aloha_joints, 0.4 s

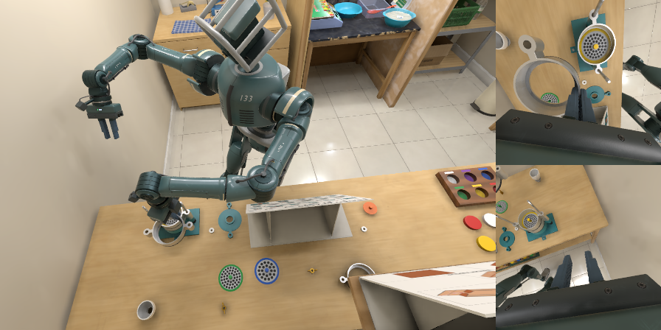R joints 128 73 -115 104 -74 69 -7, 492 -327 319, 40 29 -87, 60 -80 1, 26. L joints 94 17 -85 68 -88 98 -17, 549 84 242, -2 1 -100, -93 -36 1, 3. Torso joints 415. Base. Camera 605 500 983, -41 -39 -83, -63 77 -6
[1.640, 0.300, -1.485, 1.192, -1.541, 1.714, -0.304, 0.03, 2.230, 1.266, -2.002, 1.818, -1.290, 1.205, -0.119, 0.23, 0.415, 0.000, 0.000, 0.000]

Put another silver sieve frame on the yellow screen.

[1.660, 0.067, -1.482, 1.022, -1.542, 1.710, -0.252, 0.00, 2.231, 1.266, -2.002, 1.819, -1.290, 1.205, -0.119, 0.23, 0.415, 0.000, 0.000, 0.000]
